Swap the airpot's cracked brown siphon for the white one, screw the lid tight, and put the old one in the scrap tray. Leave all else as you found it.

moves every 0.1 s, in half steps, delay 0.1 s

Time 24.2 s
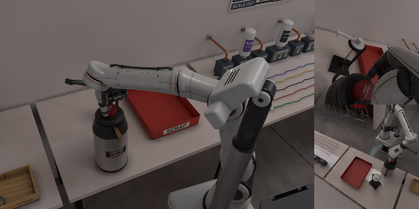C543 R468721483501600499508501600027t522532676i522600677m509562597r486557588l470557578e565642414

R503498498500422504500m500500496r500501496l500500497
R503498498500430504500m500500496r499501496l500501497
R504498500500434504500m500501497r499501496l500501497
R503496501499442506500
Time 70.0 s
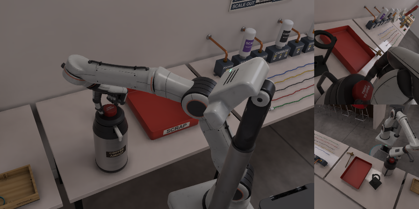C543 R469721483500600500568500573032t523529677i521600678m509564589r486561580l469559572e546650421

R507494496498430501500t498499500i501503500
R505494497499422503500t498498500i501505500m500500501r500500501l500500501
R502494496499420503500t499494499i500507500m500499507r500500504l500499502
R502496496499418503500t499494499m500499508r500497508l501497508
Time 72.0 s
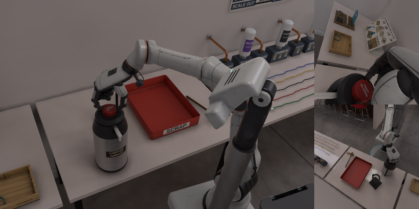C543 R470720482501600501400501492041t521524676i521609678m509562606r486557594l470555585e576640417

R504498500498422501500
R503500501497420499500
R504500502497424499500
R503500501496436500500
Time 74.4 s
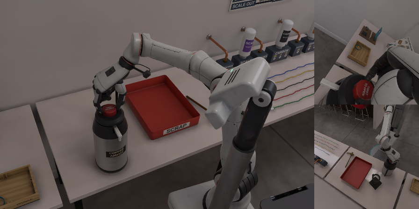C543 R470722481502600498405501467027t521533676i521601677m509562597r486557587l471557578e568643427

R504506502502564499500m500500496r500501496l500501497
R504506502502564499500m500500496r500501496l500501497
R504506502502566499500m500501496r499501497l500501497
R506506501502566499500
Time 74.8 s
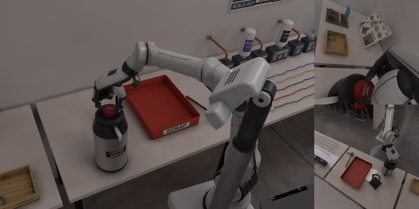C543 R469722481500600496401501516027t522533676i521601677m509562592r486558582l470558574e576640417

R506506501502560499500m500502498r499502498l499501499
R504506502501556497500
R503508501501556497500
R504508500501560497500t501527493i504472493m500500499r500502499
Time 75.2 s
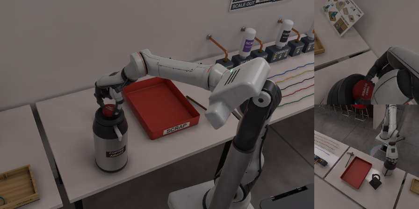C543 R469721482498600496418501558028t522533676i521601677m509564590r486560580l468559573e582639410

R507508500501566497500
R506508501499566498500
R504510500499566498500
R504510500501564497500
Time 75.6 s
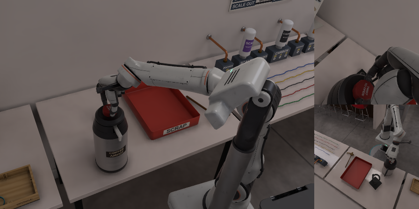C543 R469721482494600497454500589028t522533676i522601677m509564589r486561580l468559573e582639409

R504510500501566497500
R504510500501568497500
R506510498501570497500
R506510498502570499500
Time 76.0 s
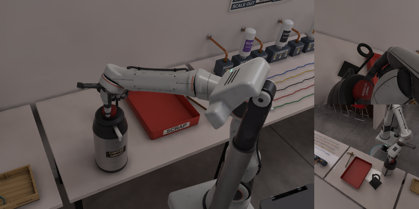C543 R468721482492600502503499600028t522533676i522601678m509564589r486561580l468559573e574640411

R506510498502568499500
R504510500499568498500
R504510500499564498500
R506510498500552500500
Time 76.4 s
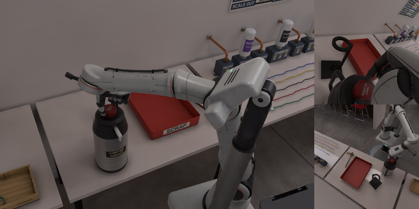C543 R468721483492599507551499586028t522533676i522600678m509564589r486561580l468559573e560643415

R506510498502536499500
R506510498499520498500
R505510497499506498500
hold
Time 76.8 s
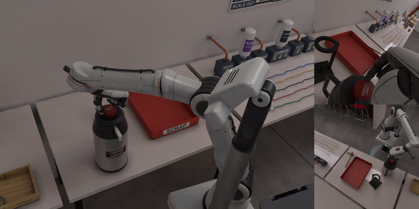C543 R469721483493599509569499572028t522533676i522600678m509564589r486561580l468559573e551647418

hold
R504498500t500519496i502481496
R504498500499498498500t500506499i501494499
R504498500500482496500t500499500i500501500
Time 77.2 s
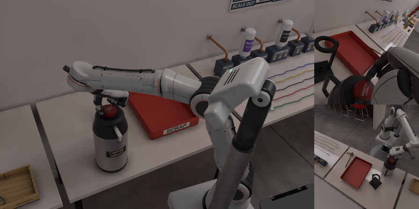C543 R469721483493599509569499572028t522532676i522600678m509564589r486561580l468559573e551647418

R504496500498462494500t500499500i500501500
R502496499495440492500t499499500i500502500
R502496499495426492500t499499500i500502500
R503496498494416494500t499494500i500506500m500499503r500499502l500499502
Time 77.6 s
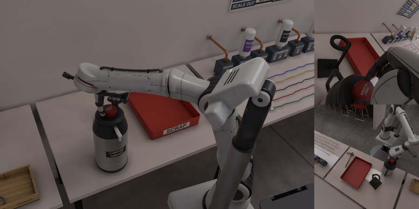C543 R469721483497600504541498591032t523530677i522603678m509564589r486561580l468559573e557645416

R503496498495414496500t499493500m500499508r500496505l501497504
R503496498497414499500t499495500m500499508r500497509l502496506
R502496496499416503500i499501500m500500509r500500506l501498507
R505494497500426504500t499500500m500500508r500500504l501500505
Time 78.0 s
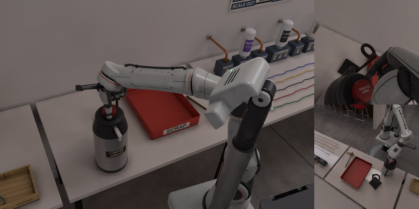C543 R469721482502600500478501597041t522523677i522608678m509562597r486558587l469555578e572640412

R506494498499434506500m500499507r500500503l500501504
R504496500499438506500r500500503l501500503
R504496500500446504500m500500502r500500503
R504494500500450504500r500500503l501500502
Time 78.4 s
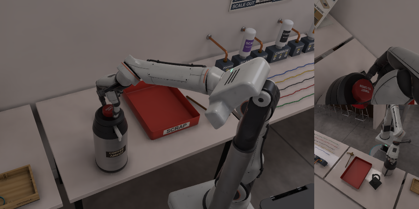C543 R469721482502600500434501575040t521523677i521609678m509561605r486558591l470556583e581639410

R506496501499452503500r500499502
R506498501499452503500
R504498502498452504500
R504496502498452504500
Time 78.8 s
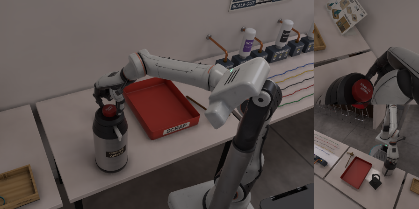C543 R470721481501600501411501546041t521523677i521609678m509562605r486557593l470556585e582639410

R503496501499450503500
R504496500499446503500
R503498501497442502500
R504498502497438502500
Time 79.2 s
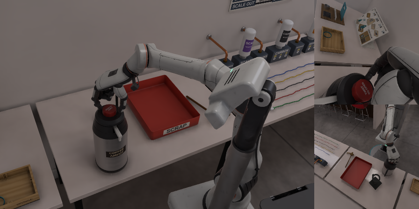C543 R470721482501600501400500508041t521523677i521609678m509562605r486557593l470556585e579639414

R504498502498430501500
R504498502498424501500
R504500502497420499500
R504502502497418499500
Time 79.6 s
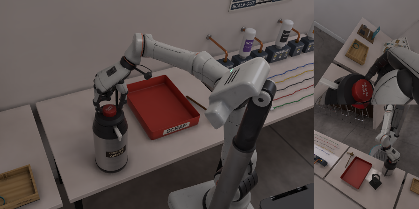C543 R470721482500600502410500456041t521523677i521609678m509562605r486557593l470556585e570642425

R503502501496430500500
R503502501496450498500
R503500501496470498500
hold
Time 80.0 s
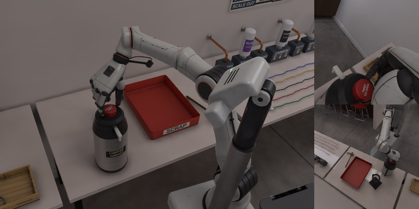C543 R471721482499600501440500420041t521523677i521609678m509562605r486557593l470556585e559649437

R503498498
hold
Rt500502500
R503498498500498500500t500506500i500495500
R502498496500494500500t500506500
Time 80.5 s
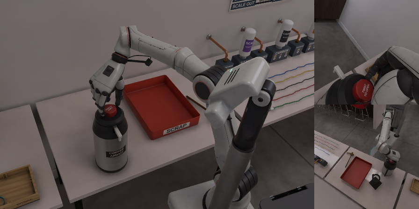C543 R471721482500600500441500419040t521524677i521608678m509562605r486557593l470556585e557650438

R502498496500494500500t500506500i500495500
R502498496500496500500t500505500i500495500
R503498498t500505500i500495500
Rt500504500i500501500
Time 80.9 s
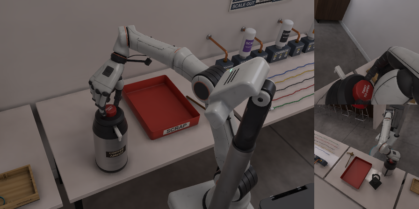C543 R470721482500600500444500417030t521531677i521603678m509562605r486557593l470556585e556651439

R502500499500510500500t501506499i501493499m500500499l500500499
R502506499502526499500t501516496i502482496m500500496r500500496l500500496
R502510496502544499500t502526493i503472493m500499495l501500496
R503510498500558500500t503528493i503472493m500500495r500500496l501501496
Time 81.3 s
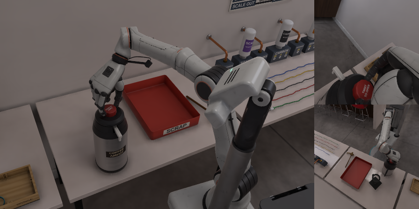C543 R470722482501600500434500425027t521533676i522601678m509562603r486557591l470556582e558650437

R503508498501568502500m500500495r500500496l501501496
R503508498502570499500t504528493m500500496r500500496
R503508498502570499500m500500496r500501496l500501497
R503508501502570499500m500500496r500501496l500501497
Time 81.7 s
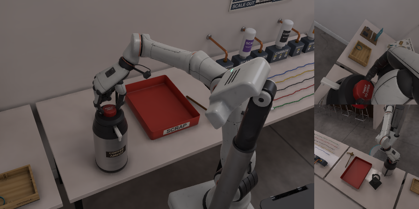C543 R470722481502600499406501465027t520533676i522601677m509562597r486557586l470557578e567643427

R503510498502572499500m500500496r500501496l500501497
R504510500501570497500m500500496r499501496l500501497
R504510500499570498500
R504510500499566498500m500501497r499502498l500501498
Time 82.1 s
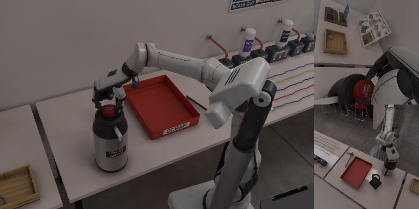C543 R469722481501600497402502517027t521534676i522601677m509562591r486558581l469558574e577640416

R503512498501560497500
R503512498501558497500m500502499r500502499
R505512497501558497500
R506514498501560497500
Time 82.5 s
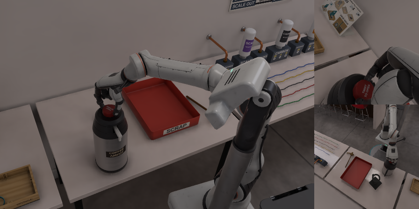C543 R469722481498600496420501559027t521534676i522601677m509563589r486560580l469559572e582639410

R505514497499564498500
R505514497499568498500
R503514498500570496500
R503514498500570496500
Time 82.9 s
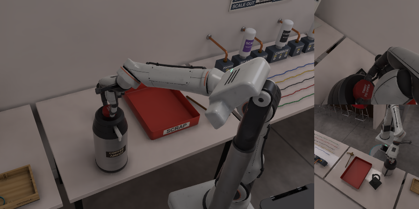C543 R468722482494600498457500590027t521534676i522601678m509564589r486560580l469559572e582639409

R506514498501572497500
R506514498499570498500
R503514498499568498500
R503514498499568498500
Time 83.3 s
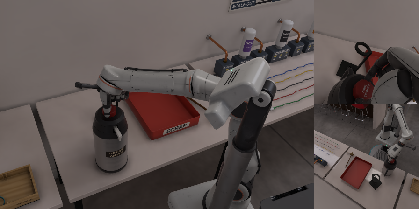C543 R468722482492600502508499600028t522534676i522601678m509564589r486560580l469559572e573640412

R503514498499566498500
R506514498499560498500
R506514498499550498500
R506514498499540498500
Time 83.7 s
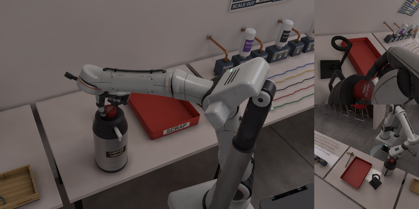C543 R468722483492599506552499586027t519534676i522601678m509564589r486560580l469559572e559644416

R505514497500532500500
R505514497500530500500
R505514497499530498500t509527493
R505512497499530498500
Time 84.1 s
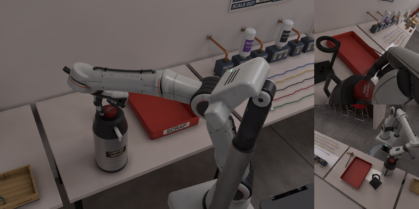C543 R468722483492599509570499572027t517534676i523601678m509564589r486560580l469559572e552647418

R505512497500522500500
Rt512527493
hold
Rt514527494
R502498499500500500500t513524494i501475494
